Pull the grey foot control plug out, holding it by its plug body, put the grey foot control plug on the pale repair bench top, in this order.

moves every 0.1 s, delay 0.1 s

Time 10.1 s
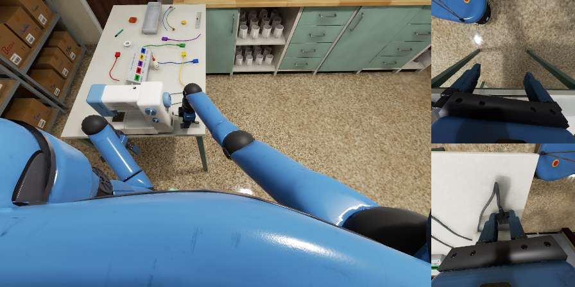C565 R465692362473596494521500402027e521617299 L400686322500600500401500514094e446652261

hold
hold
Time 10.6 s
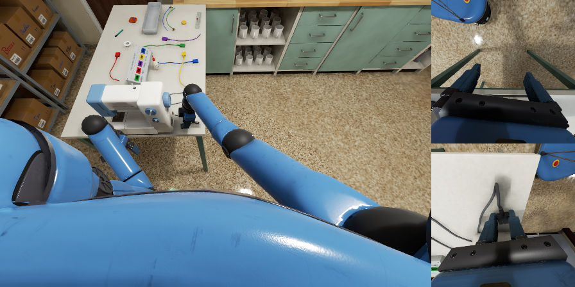C565 R465693362473596494521500402027e521617299 L400686322500600500401500514094e446652262

hold
hold
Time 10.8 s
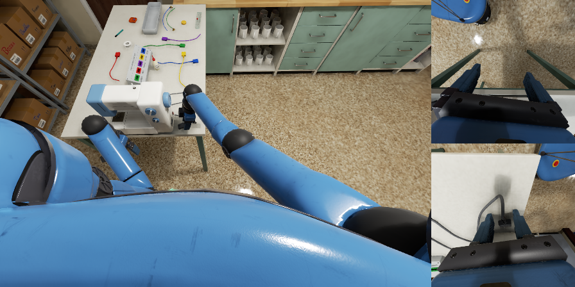C565 R465693362473596494521500402046e521617299 L400686322500600500401500514094e446652261

R500499500
R501495500
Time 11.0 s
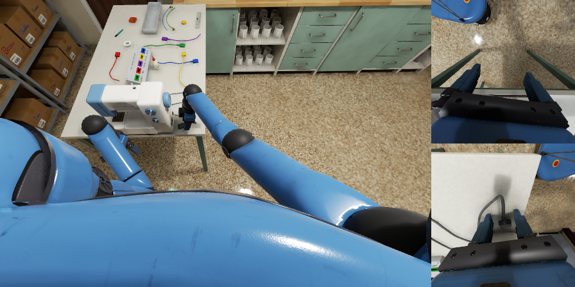C565 R465693362473596494521500402046e521617299 L400686322500600500401500514094e446652261

R503490500
R506482500
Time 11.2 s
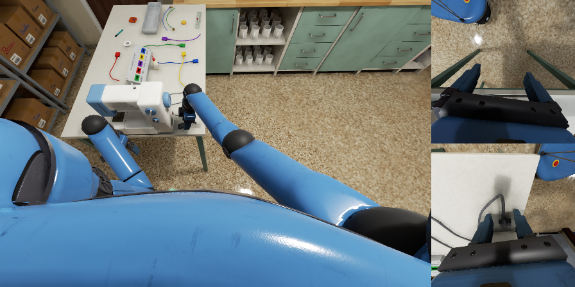C565 R465692362473596494521500402046e521617299 L400686322500600500401500514094e446652261

R509474500
R514466500
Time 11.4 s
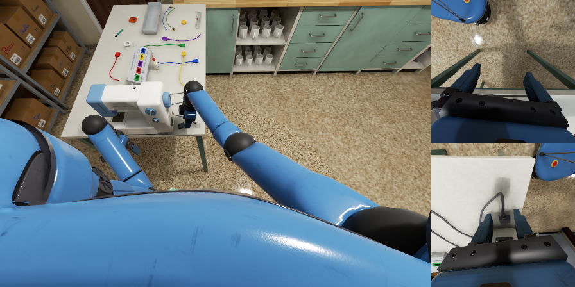C565 R467687362473596494521500402046e523619298 L400686322500600500401500514094e446652261

R519459500
R520461500
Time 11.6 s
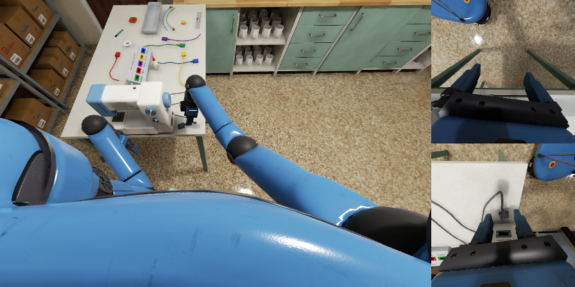C565 R470679362473596495521500402046e525622296 L400686322500600500401500514094e446652261

R516471500
R510483500
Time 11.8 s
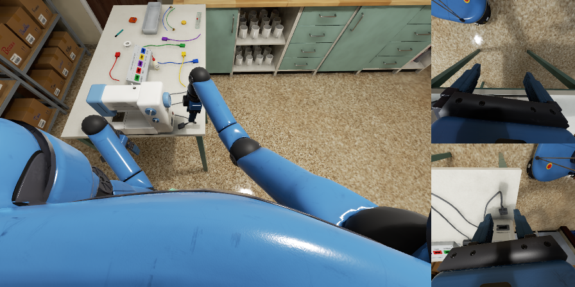C565 R474671362473596495521501402046e527624296 L400686322500600500401500514094e446652262

R504493500
hold
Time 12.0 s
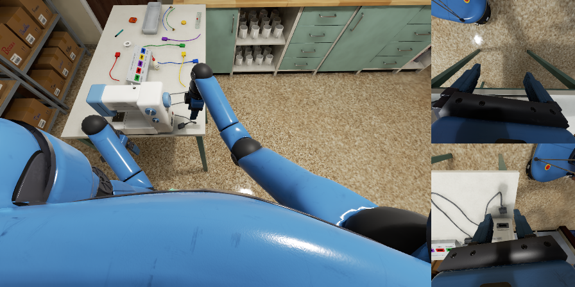C565 R476668362473596495521500402046e528625296 L400686322500600500401500514094e446652261

hold
hold
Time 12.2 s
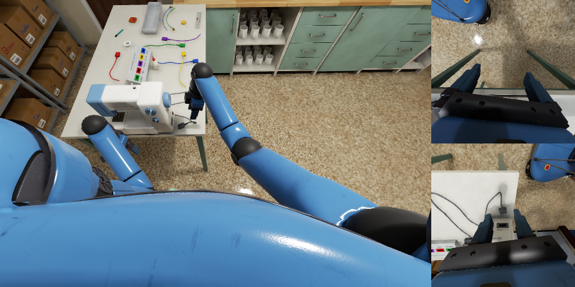C565 R476668362473596494521500402046e528625296 L400686322500600500401500514094e446652261

hold
hold
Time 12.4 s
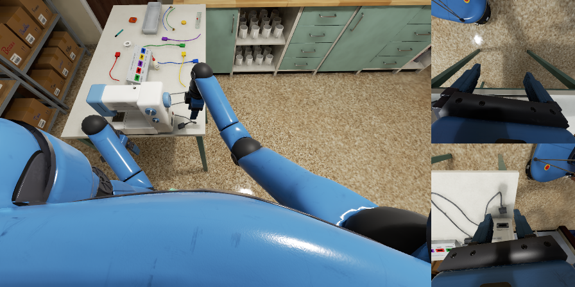C565 R476668362473596494521500402046e528625296 L400686322500600500401500514094e446652261

hold
hold
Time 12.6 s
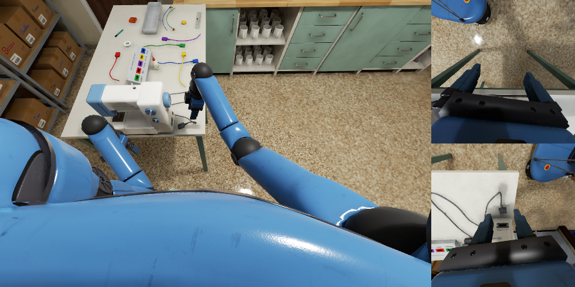C565 R476668362473596494521500402046e528625296 L400686322500600500401500514094e446652261

hold
hold
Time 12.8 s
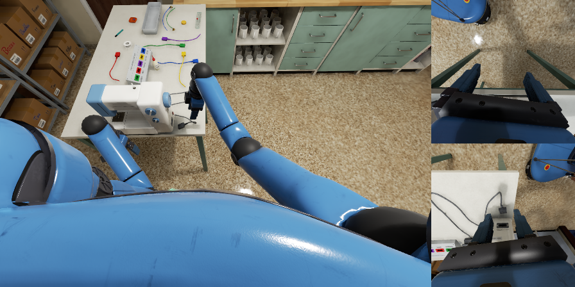C565 R476668362473596494521500402046e528625296 L400686322500600500401500514094e446652261

done
